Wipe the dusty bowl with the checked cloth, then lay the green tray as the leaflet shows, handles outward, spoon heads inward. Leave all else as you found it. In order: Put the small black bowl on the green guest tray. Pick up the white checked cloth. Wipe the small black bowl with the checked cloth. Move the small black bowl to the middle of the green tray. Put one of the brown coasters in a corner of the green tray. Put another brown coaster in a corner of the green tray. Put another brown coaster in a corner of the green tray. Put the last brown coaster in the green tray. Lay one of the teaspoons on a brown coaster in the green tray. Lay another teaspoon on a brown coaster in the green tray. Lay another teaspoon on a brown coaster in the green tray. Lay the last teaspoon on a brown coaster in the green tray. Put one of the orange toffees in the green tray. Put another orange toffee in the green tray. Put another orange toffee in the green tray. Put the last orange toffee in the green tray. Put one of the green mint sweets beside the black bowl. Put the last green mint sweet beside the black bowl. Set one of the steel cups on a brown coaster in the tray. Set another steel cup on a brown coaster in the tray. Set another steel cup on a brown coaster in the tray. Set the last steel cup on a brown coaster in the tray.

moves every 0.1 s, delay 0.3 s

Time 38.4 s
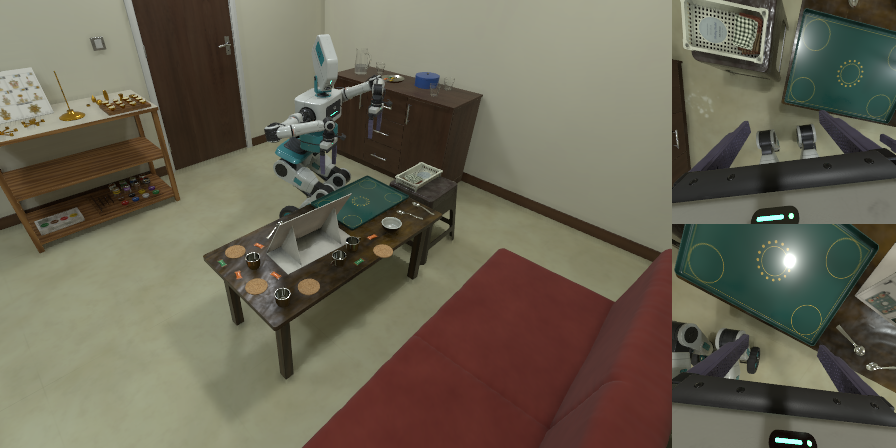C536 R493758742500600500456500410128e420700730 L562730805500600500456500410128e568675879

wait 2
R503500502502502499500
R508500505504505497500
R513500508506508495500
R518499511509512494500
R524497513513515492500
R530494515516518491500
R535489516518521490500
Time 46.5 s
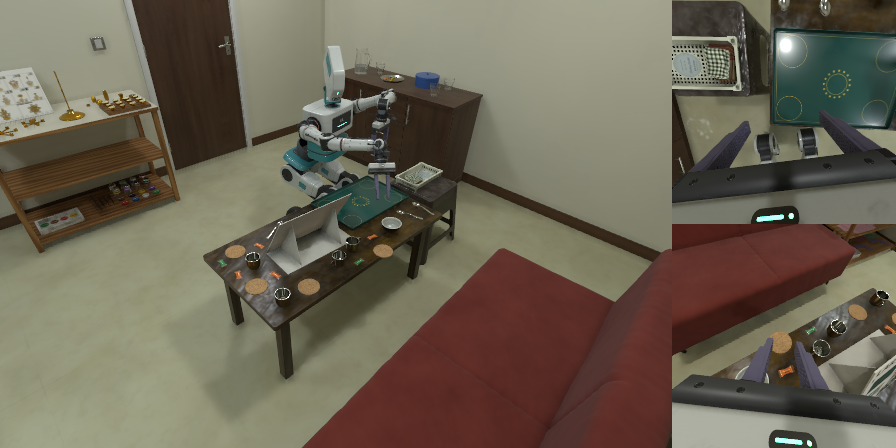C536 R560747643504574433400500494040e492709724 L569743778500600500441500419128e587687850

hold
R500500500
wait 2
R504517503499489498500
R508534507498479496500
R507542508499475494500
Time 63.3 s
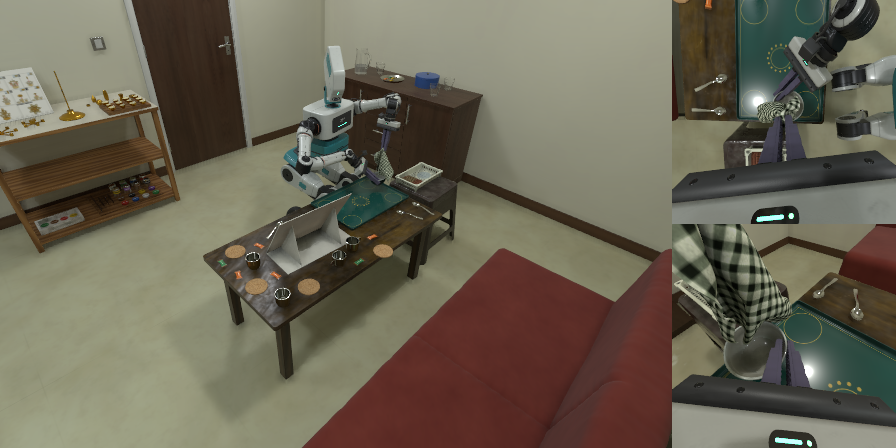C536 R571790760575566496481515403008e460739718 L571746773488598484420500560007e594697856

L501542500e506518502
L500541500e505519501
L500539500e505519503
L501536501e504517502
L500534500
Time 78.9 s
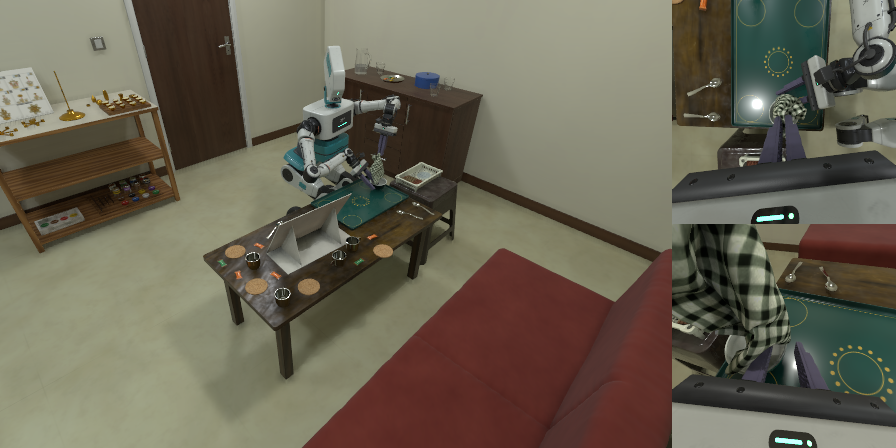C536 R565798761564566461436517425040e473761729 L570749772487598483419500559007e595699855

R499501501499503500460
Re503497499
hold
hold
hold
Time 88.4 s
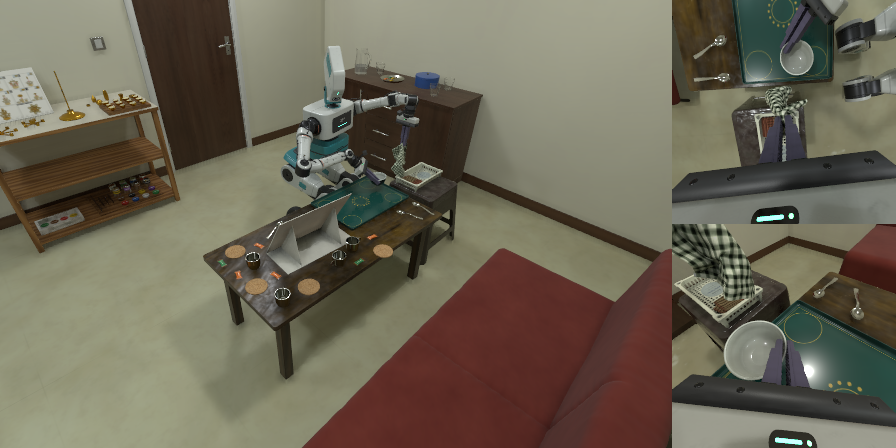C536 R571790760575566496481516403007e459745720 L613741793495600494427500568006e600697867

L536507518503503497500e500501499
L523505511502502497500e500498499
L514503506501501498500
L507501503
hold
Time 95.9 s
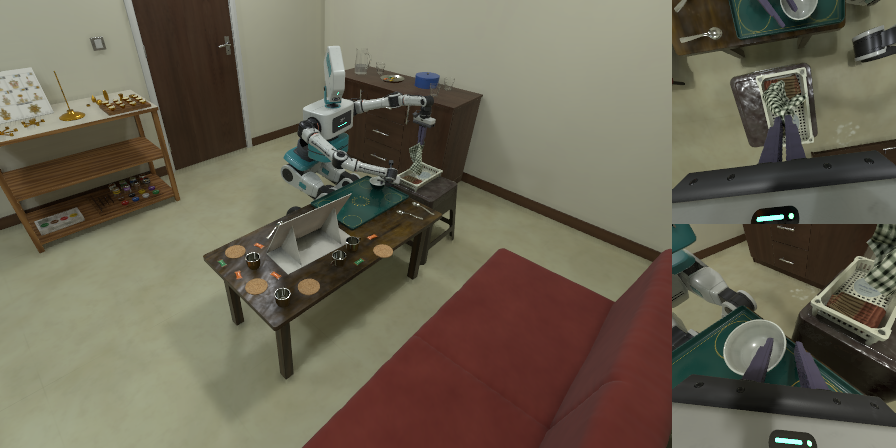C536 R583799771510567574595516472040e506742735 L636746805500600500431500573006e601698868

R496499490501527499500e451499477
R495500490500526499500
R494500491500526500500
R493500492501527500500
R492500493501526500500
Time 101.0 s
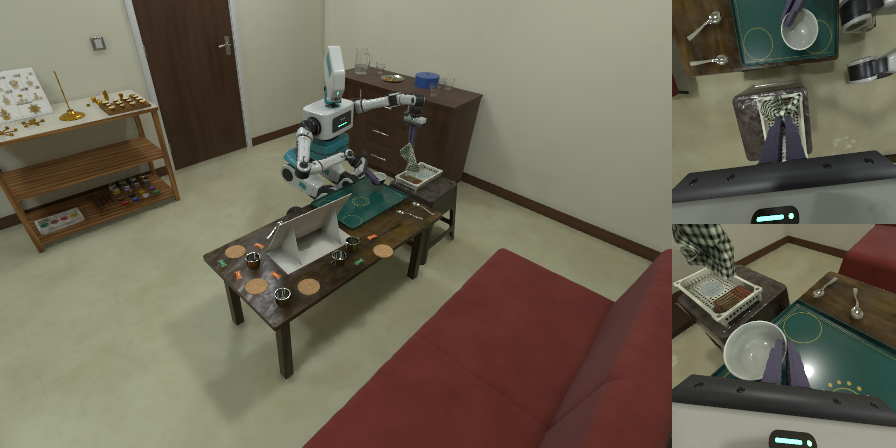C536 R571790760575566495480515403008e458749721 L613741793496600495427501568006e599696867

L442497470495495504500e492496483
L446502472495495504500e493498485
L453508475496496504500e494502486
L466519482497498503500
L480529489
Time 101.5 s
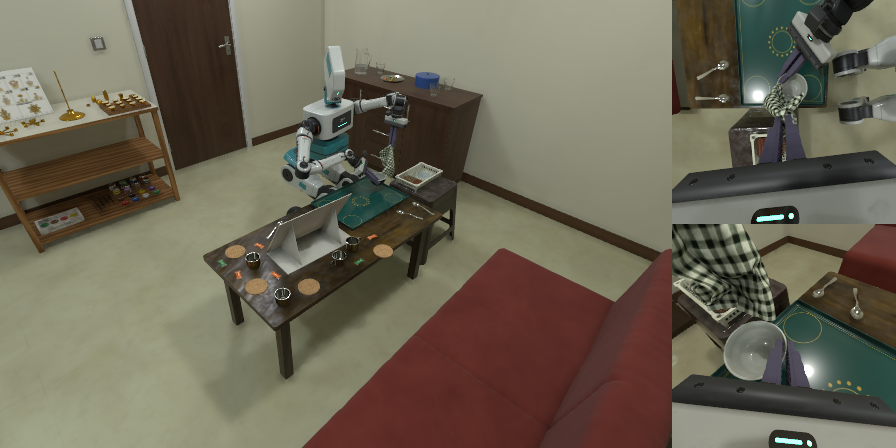C536 R571790760575566495480515403008e458749721 L578740776490598485420501560006e595694858

L491538495499500501500
L497542499
L501543500e507519504
L501542500
L501539501
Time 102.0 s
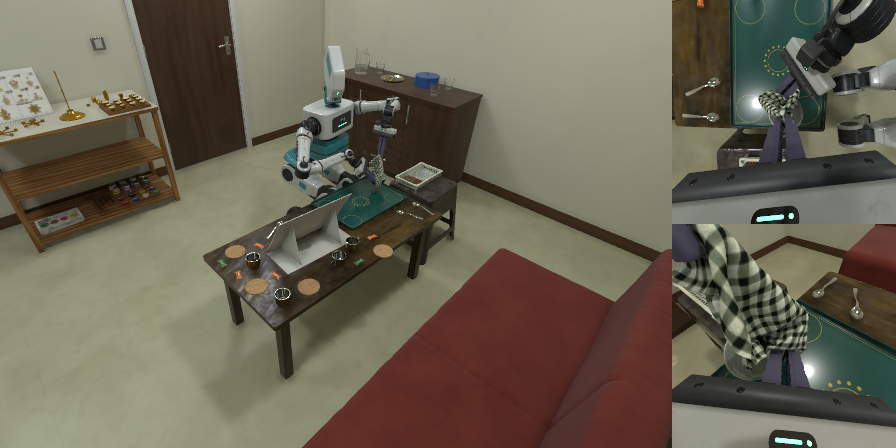C536 R571790760575566495480515403008e458749721 L570756772488598483420500559006e596703855

L500537501
L500535500
L500533500
L500528500e501511500
L500522500
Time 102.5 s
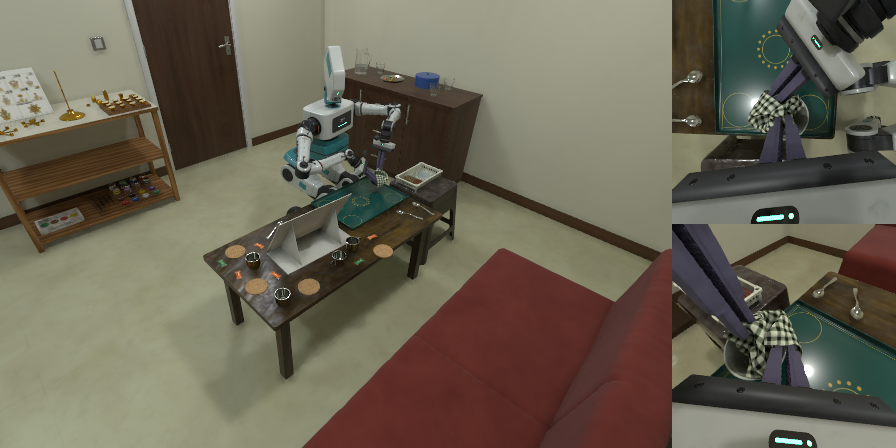C536 R571790760575566495480515403008e458749721 L570778772488598483420500560006e598713856

L500514500
L500509500
L500504500
hold
hold
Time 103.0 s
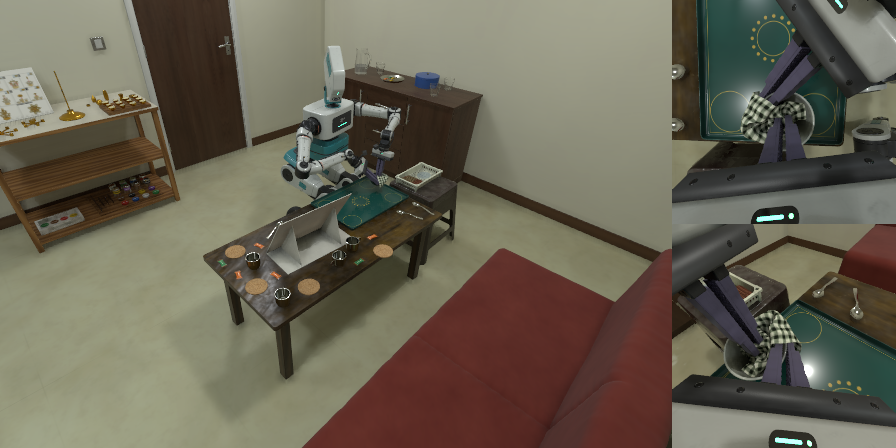C536 R571790760575566495480515403008e458749721 L570789772488598483420500560006e599718856

L500508499
L500516496
L501513489
L501505484
R500499501501499499500 L494502490
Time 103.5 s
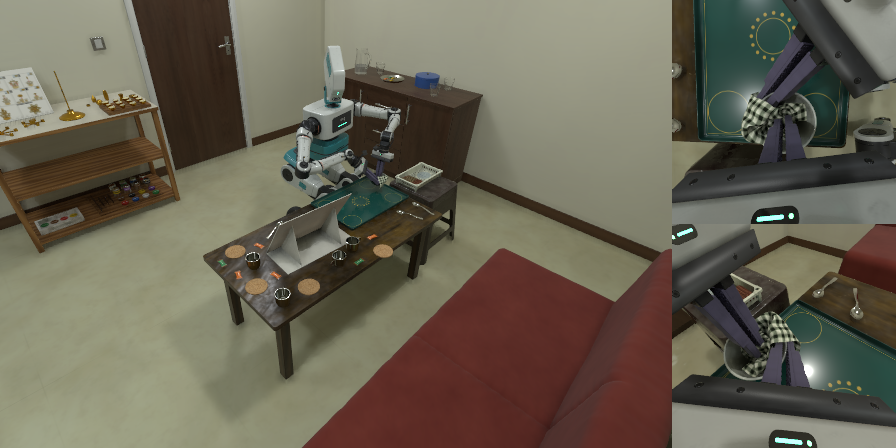C536 R571790760575566495480515403008e458749721 L570793771488598483420500560006e598720855

L485499500
L478489508
L477480514e505485510
L490484521
L505494525
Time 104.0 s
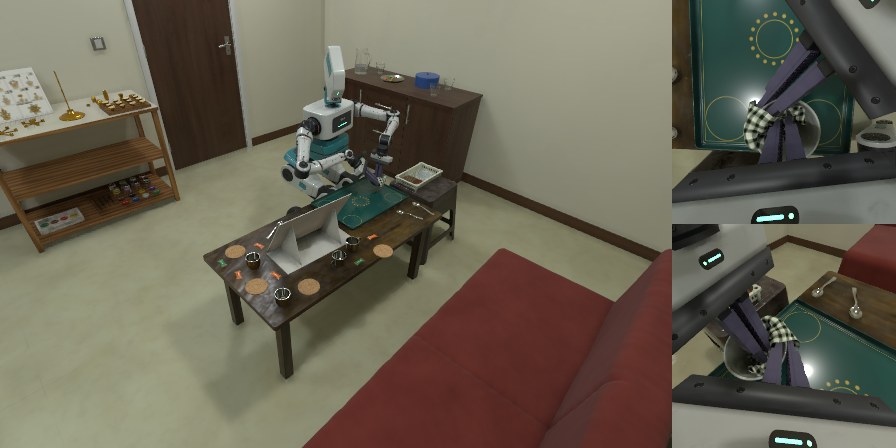C536 R571790759575566496481515403008e457749721 L566792769488598484419500559006e597720852

L517499521
L525499514
L528499503
L528500493
L520500483
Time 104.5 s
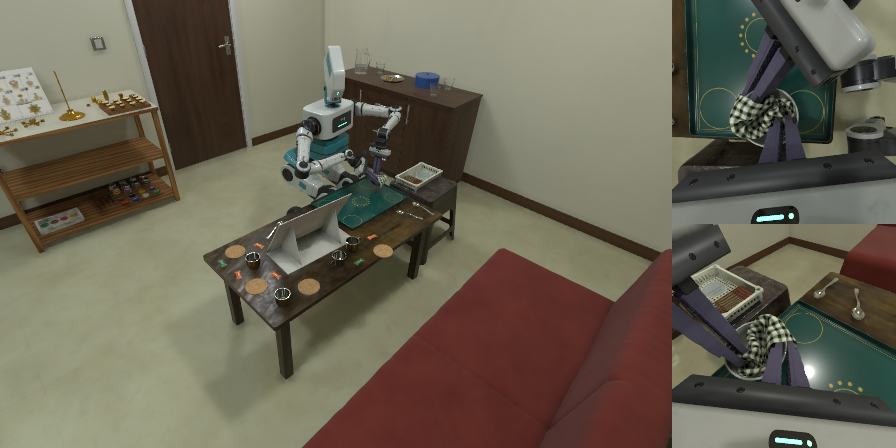C536 R571790760575566496481516403008e458749721 L569788779488598482420501559006e602717862

L515501476
L505503473e488498474
L496504475500499499490
L499500493
L508496512
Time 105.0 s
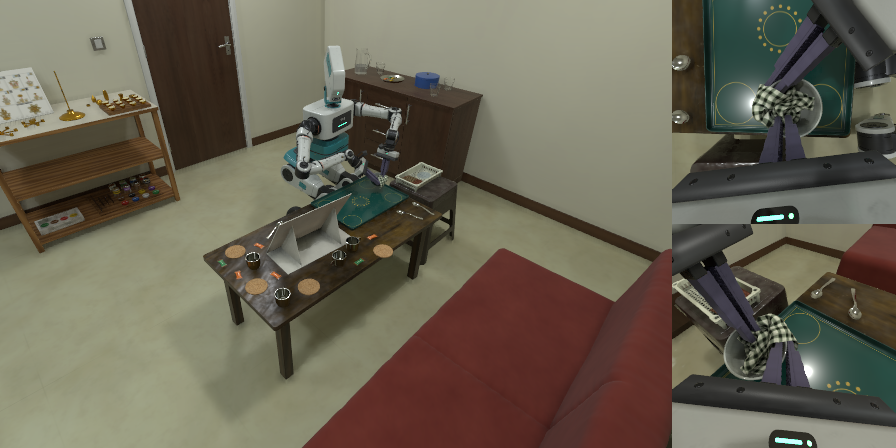C536 R571790759575566495479515403008e458749721 L577789769487598484420499560006e598719855

L506497522
L498501525
L490502523
L483502518
L477502510
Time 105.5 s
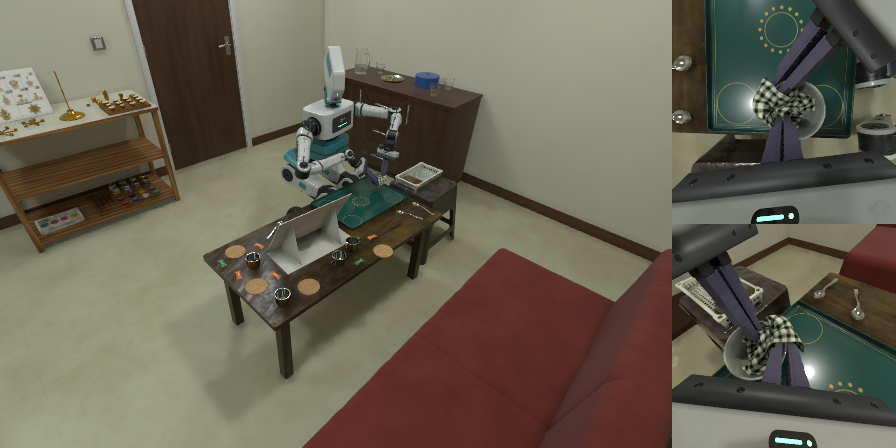C536 R571790760575566496481516403008e458749721 L577788775487598483420500559002e601718860

L478502503
L495502501e499497498
R500499499500501500500 L515503501
L523502496
L521502489
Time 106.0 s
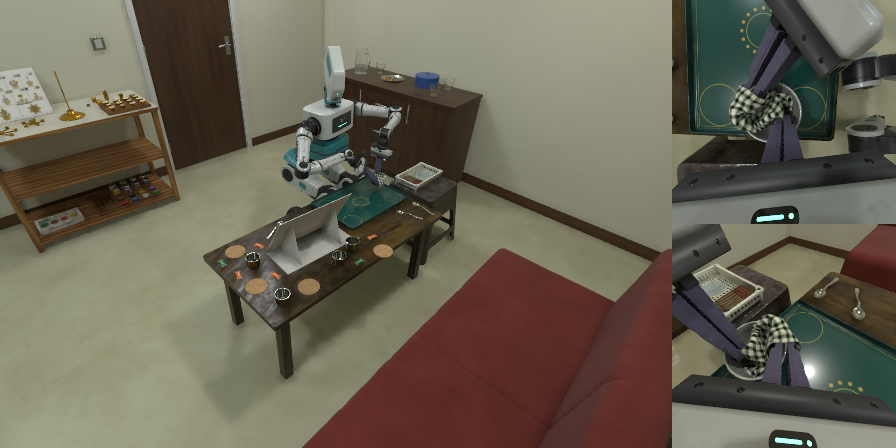C536 R571790760575566497482516403008e458749721 L569789779488598483419500559002e601717861

L516503482
L510503478
L502502476
L496502480
L499502499
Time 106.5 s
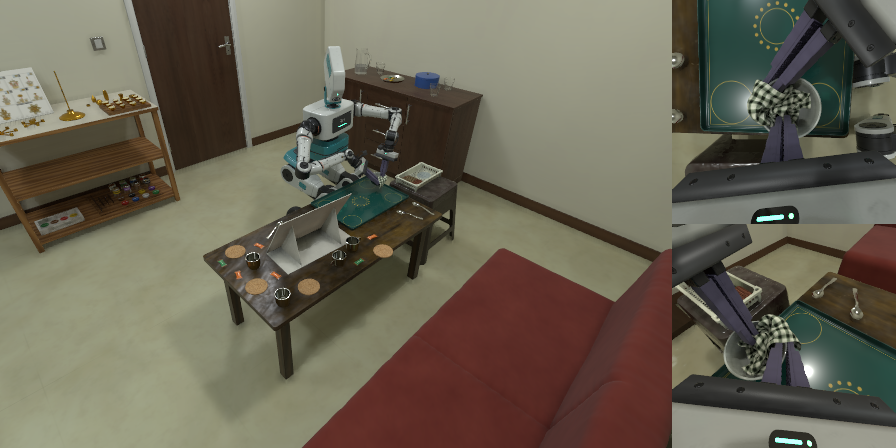C536 R571790759575566495479515403008e458750721 L577790772486598484420498560002e599720856

L505503519e510497520
L499503527
L489503526
L478503515
L476503506
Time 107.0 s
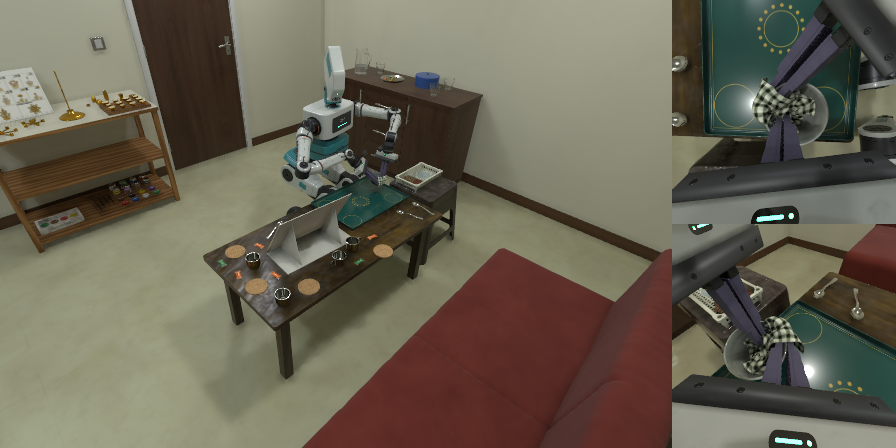C536 R571790760575566496480516403008e458749721 L576791774487598483419500559002e600719859

R500499499 L493503501
L513503500
L520503494
L517503487
L510503482
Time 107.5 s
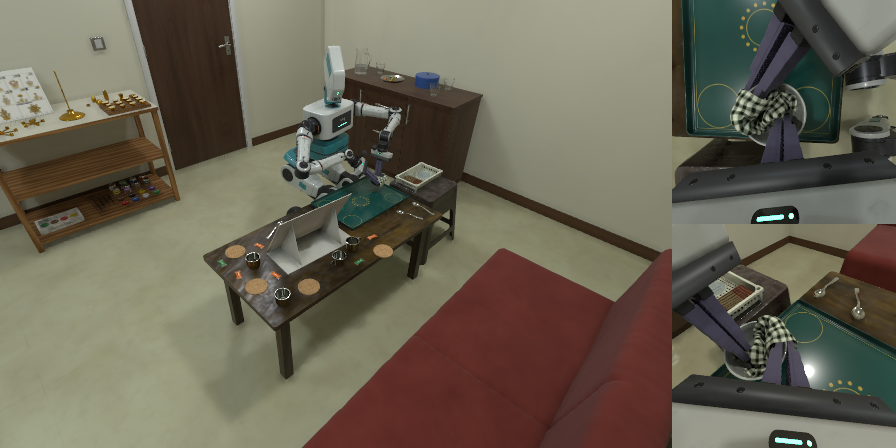C536 R571790760575566496481516403008e458749721 L571792778487598483419500559002e601720861

L503503480e492499482
L495503481
L489500485
L490492496
L493481506
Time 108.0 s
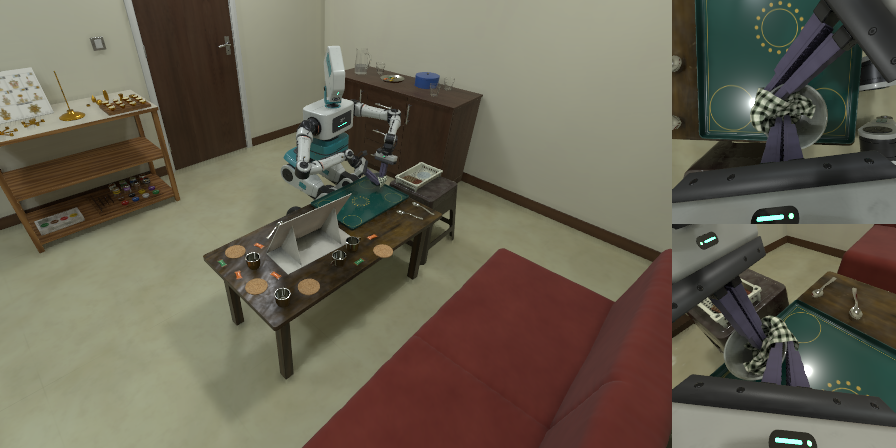C536 R571790759575566495480515403008e458749721 L574794769487598484419499559002e597721853

L494473509
L496468509
L498461506e501478506
L499454504e498474502
L499449502e496474501
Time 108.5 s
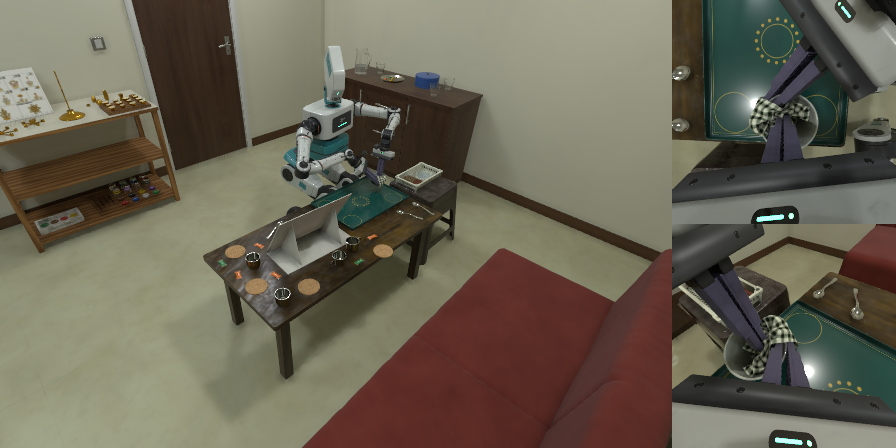C536 R571790760575566496481516403008e458749721 L571783771488598483419500559002e598716855

L499447500e494475499
L500446500e493475499
L503449502e493477500
L513457507501501499500e495480503
L524468512502502499500e498485507
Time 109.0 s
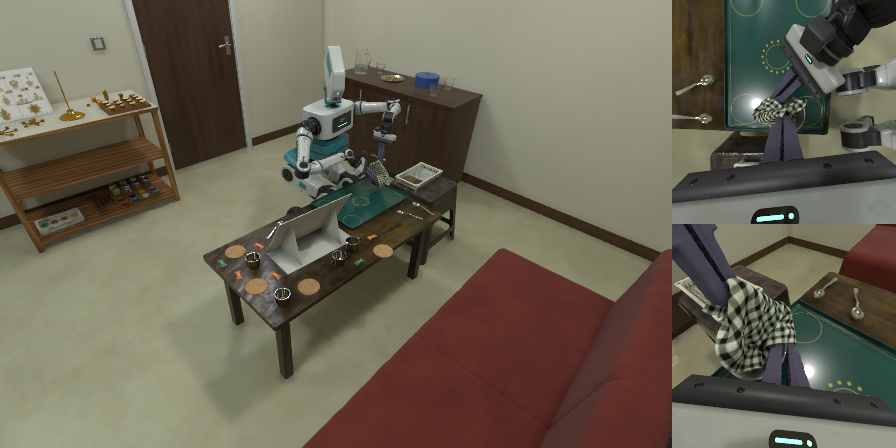C536 R571790760575566496481516403008e458749721 L570755772487598483419500559002e596701855

L538482520503503498500
L549493526504504497500
L555499529504504496500
L557502530504504496500
L558505530504504496500e506501514
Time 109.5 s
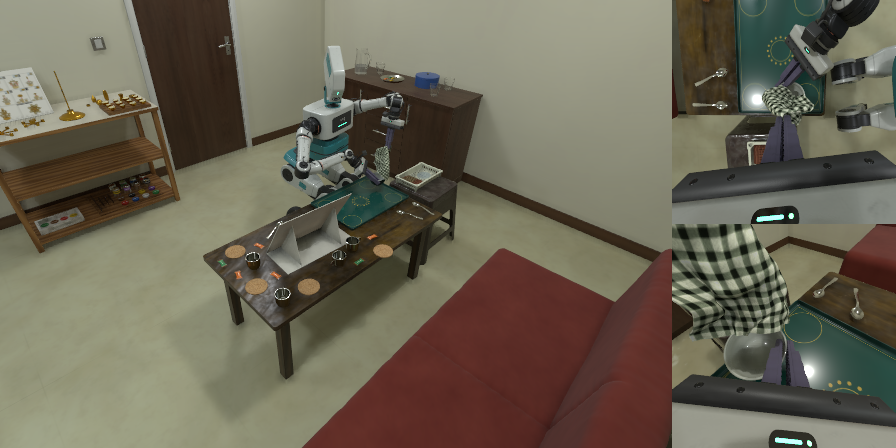C536 R571790760575566496481516403008e458749721 L590740782490599489423499564002e596695860

L557507529505504496500e503500512
L555507529504504496500
L553508527504504496500
L545508523503504496500
L535507518503503496500
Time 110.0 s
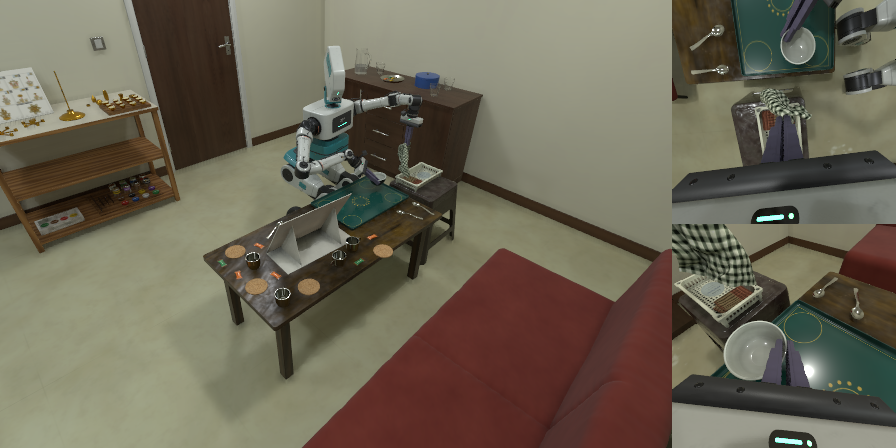C536 R571790760575566496481516403008e458749721 L618743796495600496427499569002e600697868

L524504512502502497500
L514503507
hold
L502500501500500499500
hold
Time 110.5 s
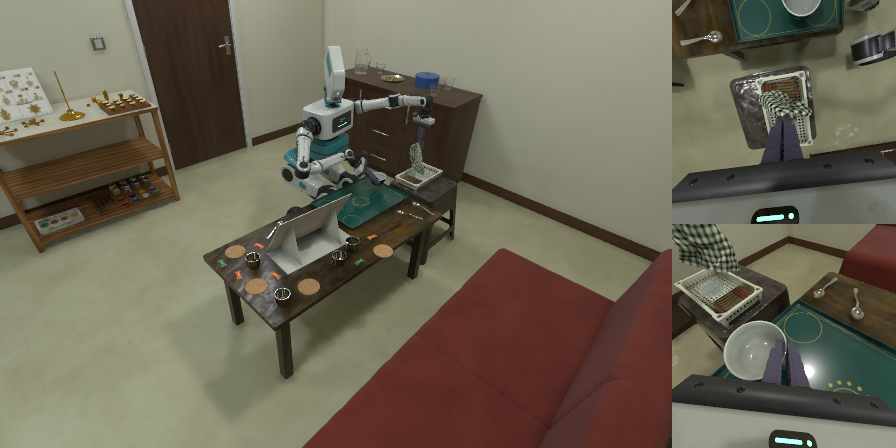C536 R571790760575566496481516403008e458749721 L636746805499600500431500572002e601699868

hold
hold
hold
hold
hold
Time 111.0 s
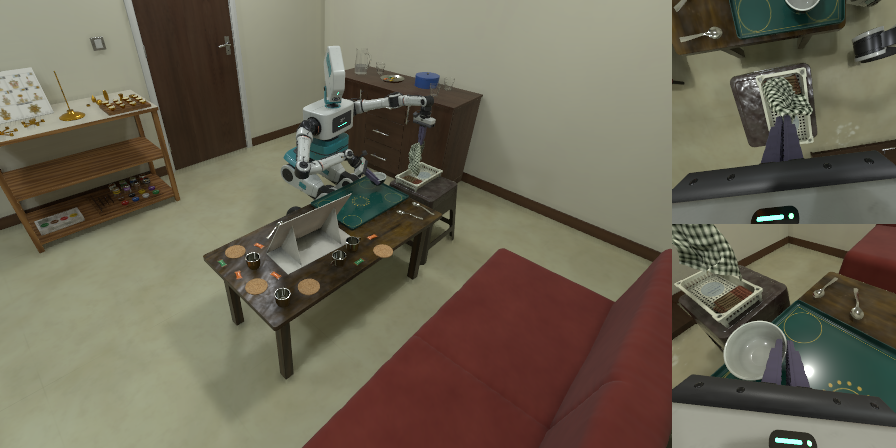C536 R571790760575566496481516403008e458749721 L636746805500600500431500572002e601699868

hold
hold
hold
hold
hold
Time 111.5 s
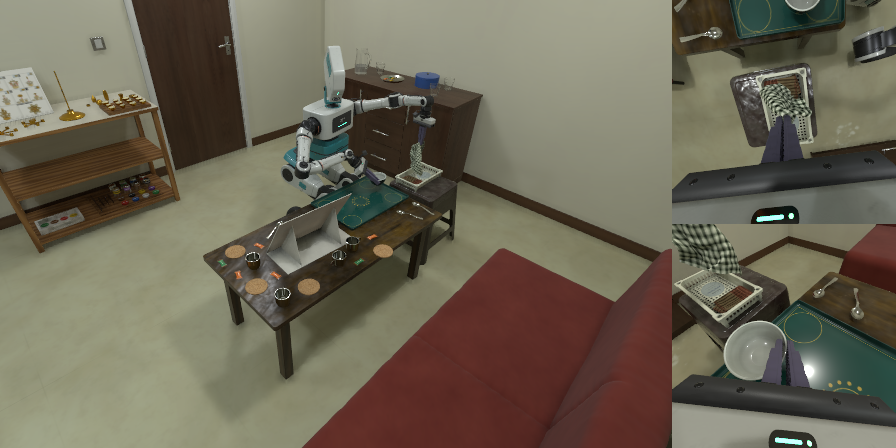C536 R571790760575566496481516403008e458749721 L636746805500600500431500572002e601699868

hold
hold
hold
hold
hold
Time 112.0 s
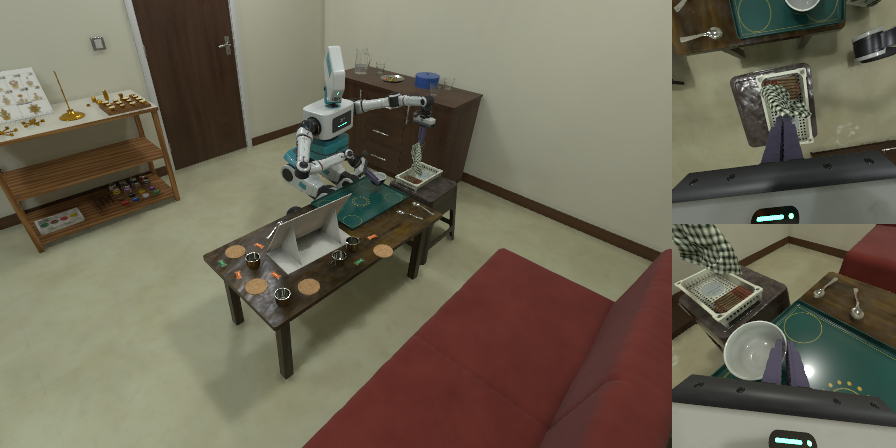C536 R571790760575566496481516403008e458749721 L636746805500600500431500572002e601699868

hold
hold
hold
hold
hold
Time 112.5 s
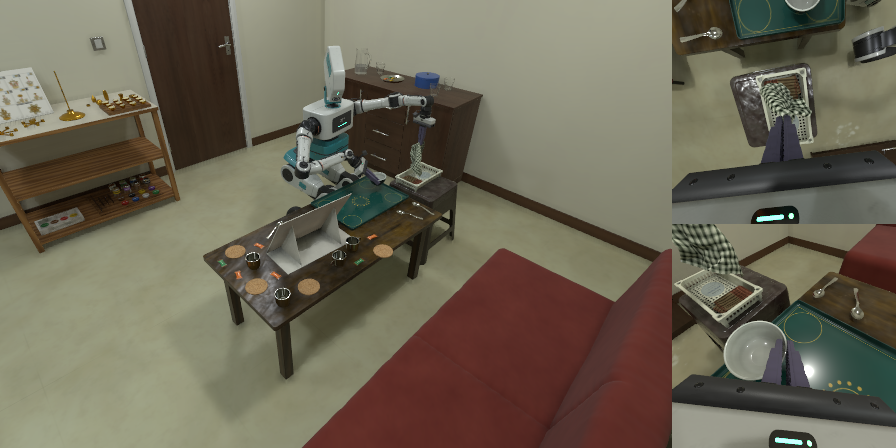C536 R571790760575566496481516403008e458749721 L636746805500600500431500572002e601699868

hold
hold
hold
hold
hold
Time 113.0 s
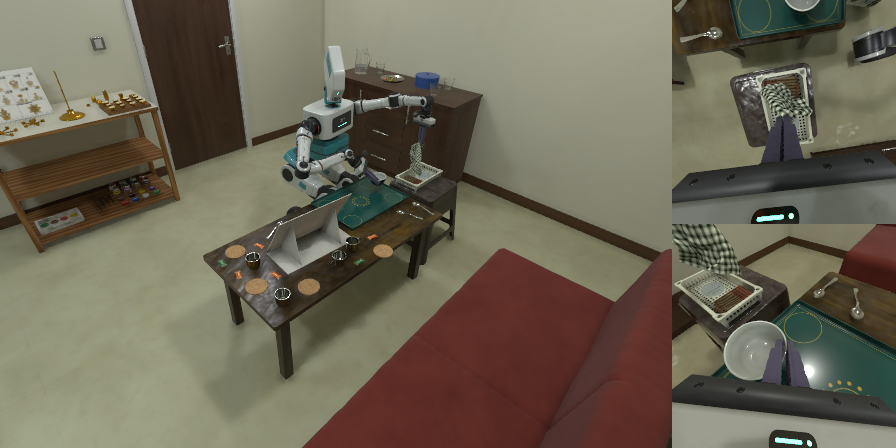C536 R571790760575566496481516403008e458749721 L636746805500600500431500572002e601699868

hold
hold
hold
hold
hold
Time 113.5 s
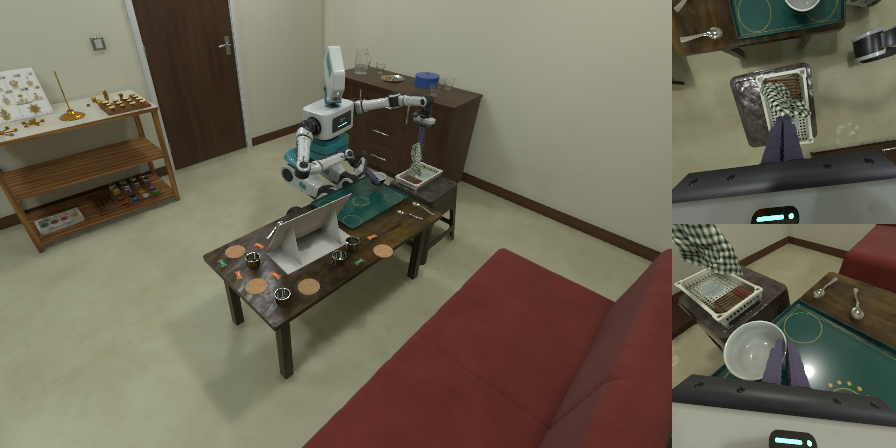C536 R571790760575566496481516403008e458749721 L636746805500600500431500572002e601699868

hold
hold
hold
hold
hold
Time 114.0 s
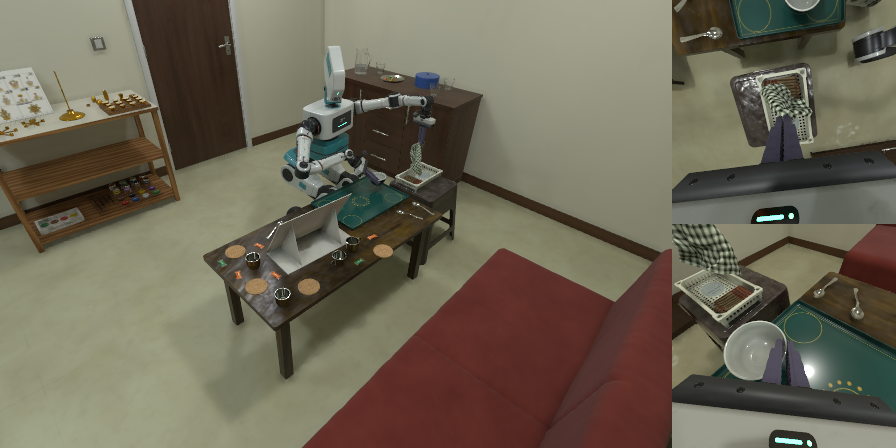C536 R571790760575566496481516403008e458749721 L636746805500600500431500572002e601699868

hold
hold
hold
hold
hold
hold
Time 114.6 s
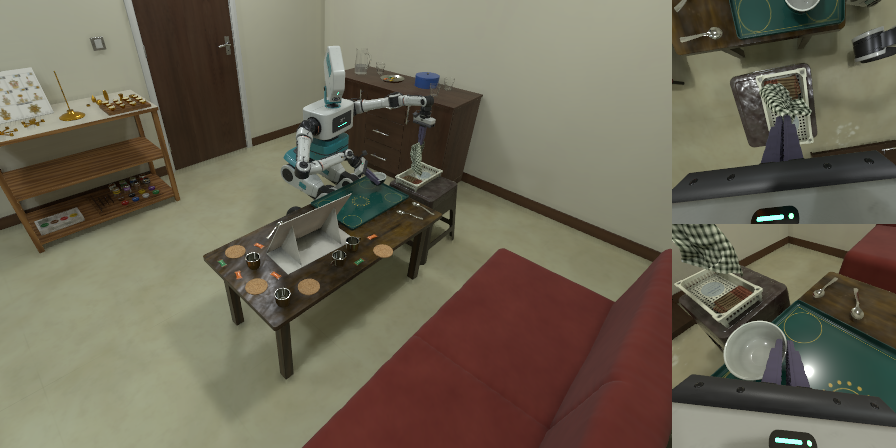C536 R571790760575566496481516403008e458749721 L636746805500600500431500572002e601699868

hold
hold
hold
hold
hold
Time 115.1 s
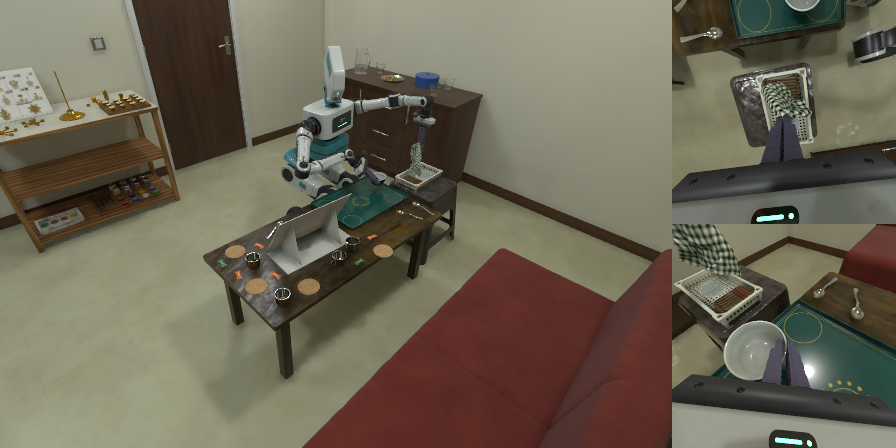C536 R571790760575566496481516403008e458749721 L636746805500600500431500572002e601699868

hold
hold
hold
hold
hold
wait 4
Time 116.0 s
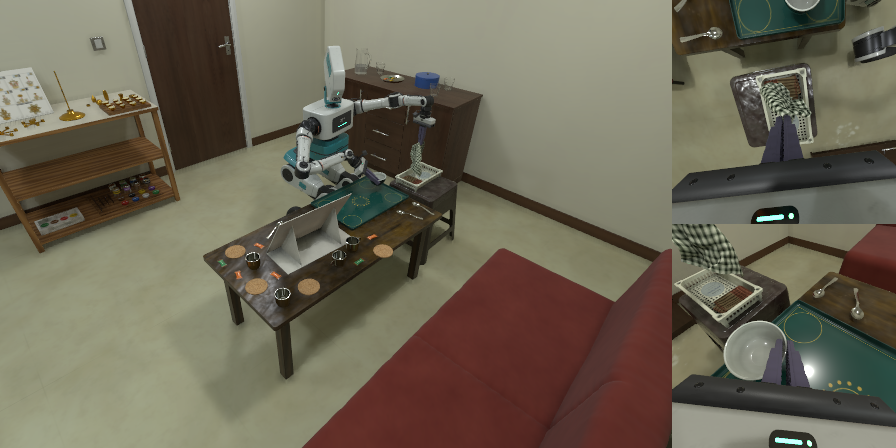C536 R571790760575566496481516403008e458749721 L636746805500600500431500572002e601699868

hold
hold
hold
hold
L475495487498498502500e499495501
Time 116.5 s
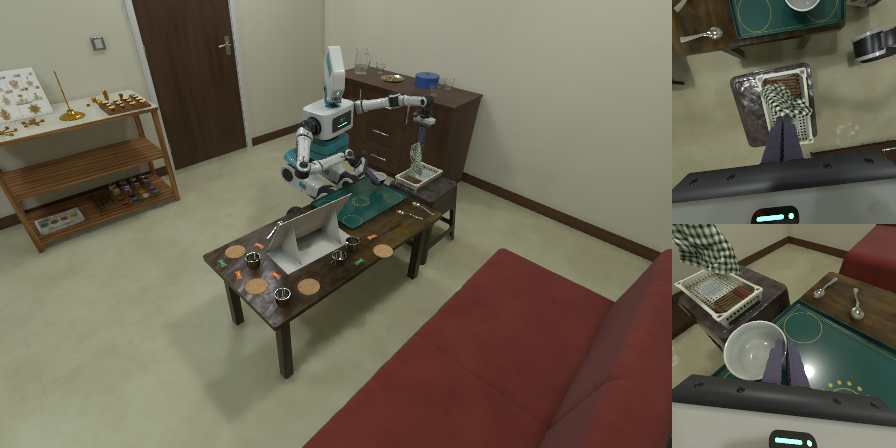C536 R571790760575566496481516403008e458749721 L636746805500600500431500572002e601699868

L451490474497497503500e498494499
L442488470497496503500e497494496
L442490470496496505500e496495493
L442492469495496505500e495496490
L441493469495496505500e495498487
L441494469496495504500e493497484
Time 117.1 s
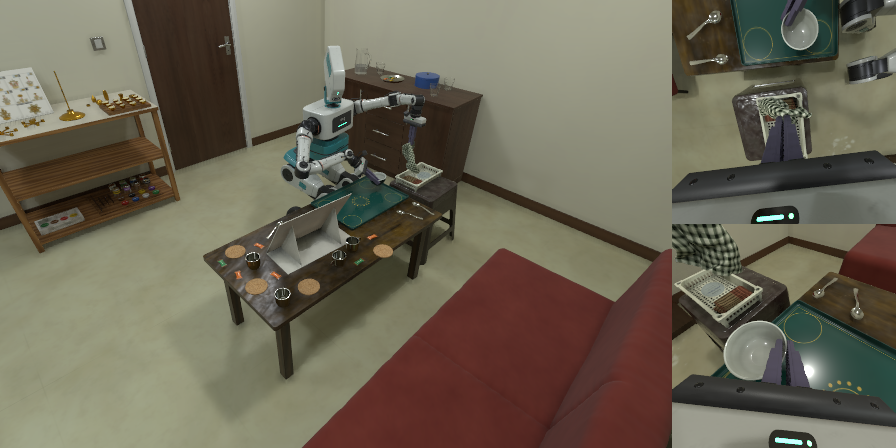C536 R571790760575566496481516403008e458749721 L610741792495600494426500568002e599696867

L442497470496495504500e491496482
L446502471495496504500e492499484
L453507475495496504500e495504486
L466518482e498508490
L480529489499499502500e502514494
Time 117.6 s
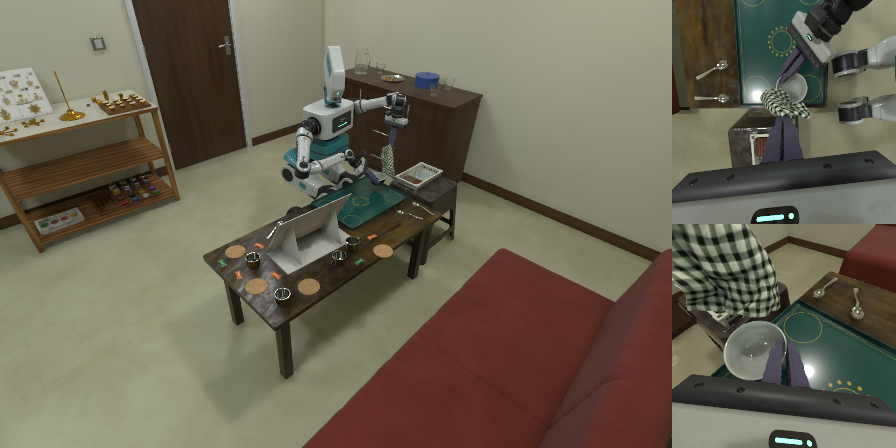C536 R571790760575566496481516403008e458749721 L578740776489598485421500561002e595694858

L491538495e506519500
L498542499499500500500e508520503
L500543500e507520503
L500542500e506520503
L501540500e505520502
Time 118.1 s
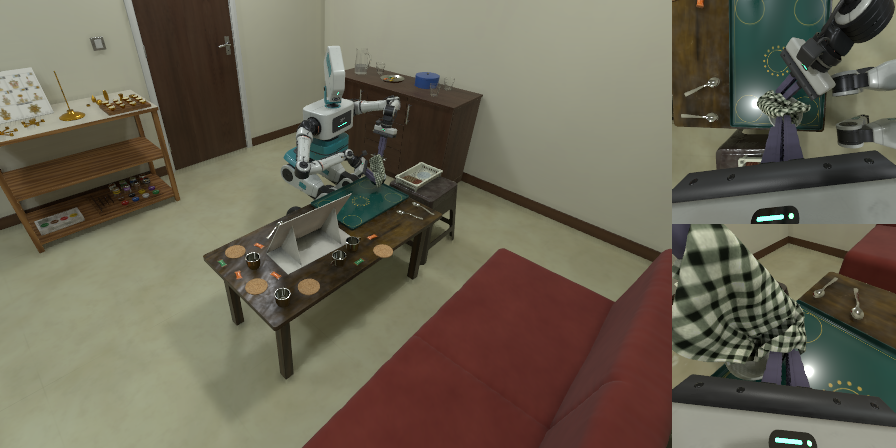C536 R571790760575566496481516403008e458749721 L570756772487598483420500559002e596702855

L501537501e504518502
L500535500e502517499
L499533500e501515498
L500528500
L500522500
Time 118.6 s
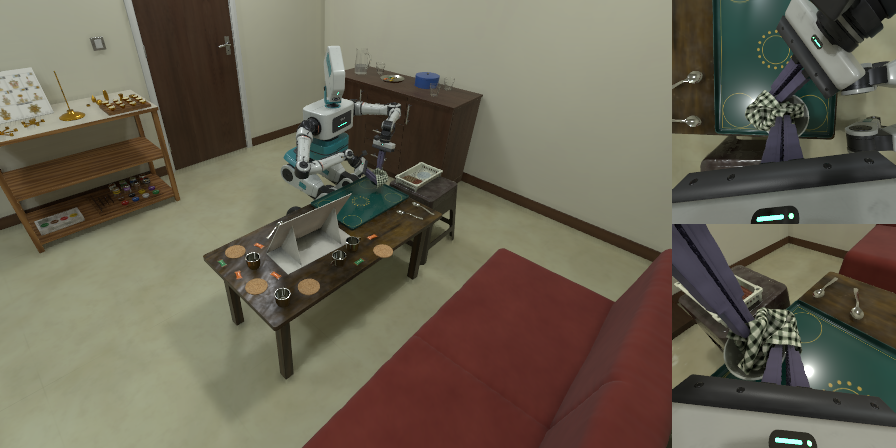C536 R571790760575566496481516403008e458749721 L570778772487598483420500560002e598713856

L500515500
L500508500
L500503500
L500501500
hold
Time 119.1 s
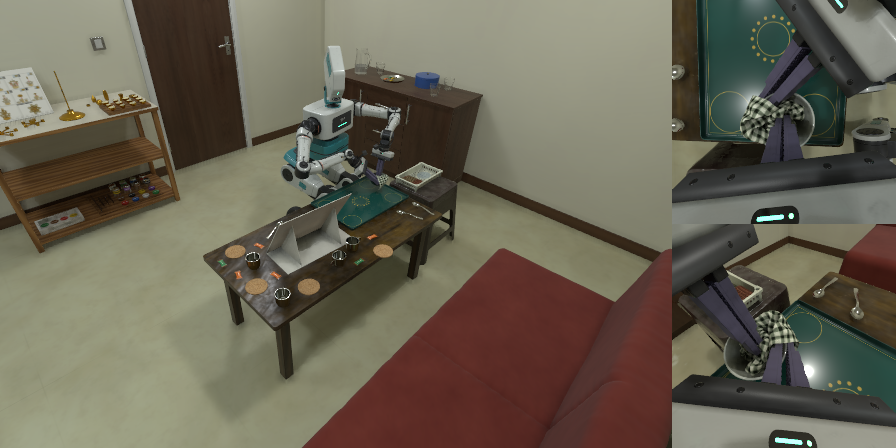C536 R571790760575566496481516403008e458749721 L570789772488598483420500560002e599718855

hold
L500509499
L501517498
L504518495
L508514495
L509508502
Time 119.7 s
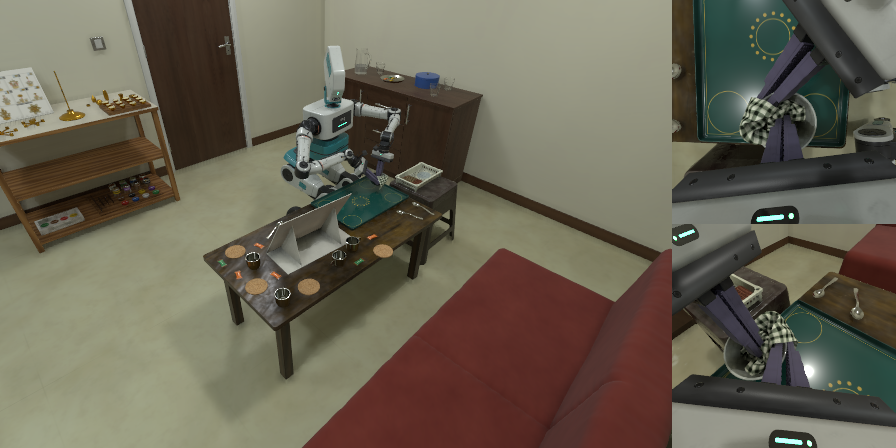C536 R571790760575566496481516403008e458749721 L570793771487598483420500560002e598720855

L507504510
L501503514
L494504513
L490504508
L488503502e498496495
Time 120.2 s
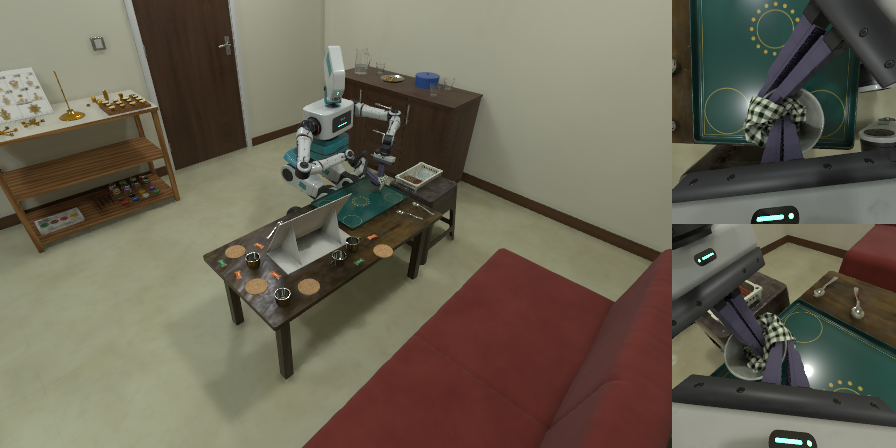C536 R571791760574567496481515403008e458749721 L572796773487598482420500560002e600722857

L490503495
L494503490
L500502489
L506502490
L511501494
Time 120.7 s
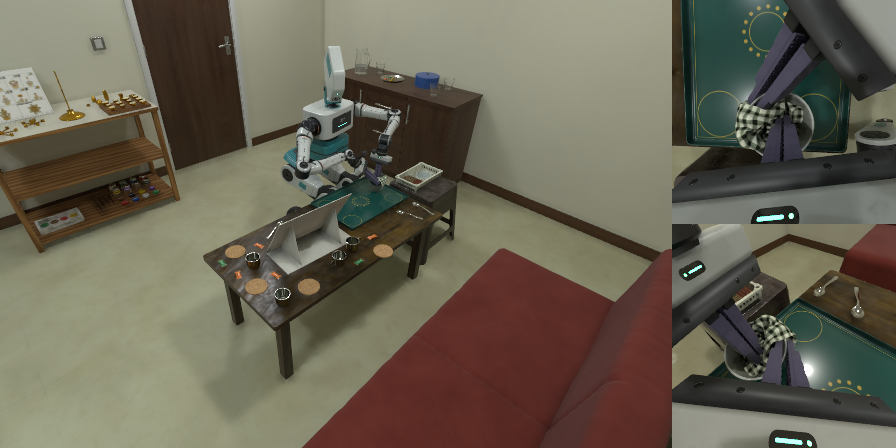C536 R571791759574567495481514403008e458749721 L568796771488598483420500560002e598721854

L514501500
L514501507
L510501513
L503500517
L496501518501499499500
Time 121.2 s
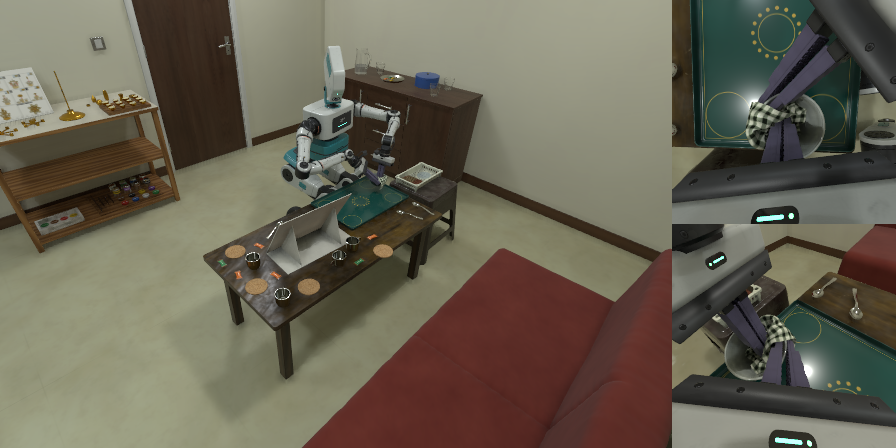C536 R571790760575566495480515403008e458749721 L573795771487598483420500560002e598722855

L488501512
L482501505
L482500495e495497487
L487500486e491497482
L497501482e491500482
